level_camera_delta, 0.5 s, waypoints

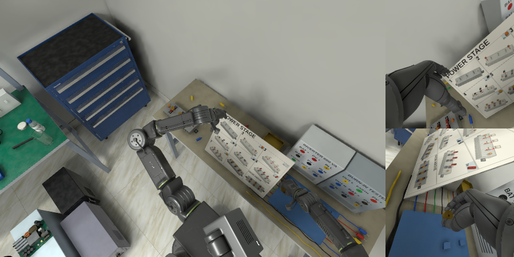R 393 1145 237, 0 100 0, -28 0 96, 18, tips 12 24 104, 18 53 106, 3 55 105, -10 49 101, -23 49 92. L 65 899 502, 0 100 0, -69 0 -72, 81, tips 13 10 103, 18 -89 104, 3 -90 105, -11 -90 102, -24 -88 86. Base. Camera 1211, -6 88 47, 100 7 0

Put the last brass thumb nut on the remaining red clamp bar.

R418434414500500500485t501517495i499489496m500493498r500500501 L500500500 B500500500
